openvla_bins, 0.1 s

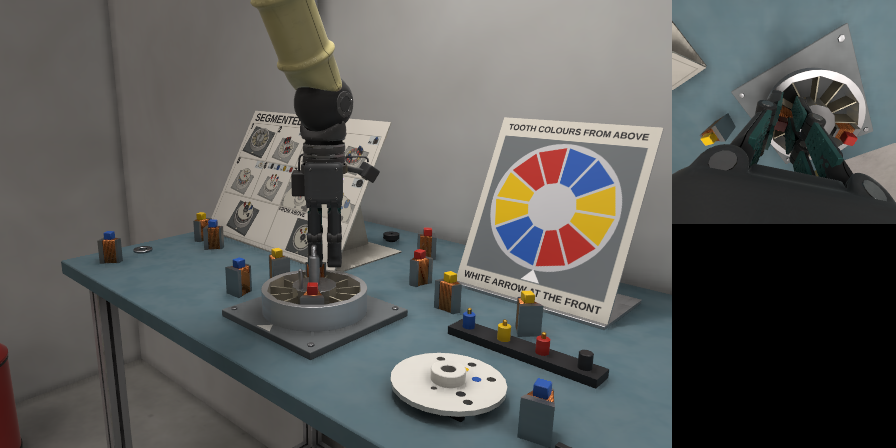R -17 46 933, 0 97 26, -1 26 -97, 16. Base. Camera 368, 0 -97 -26

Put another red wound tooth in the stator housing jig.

128 129 128 128 128 128 0 128 128 128
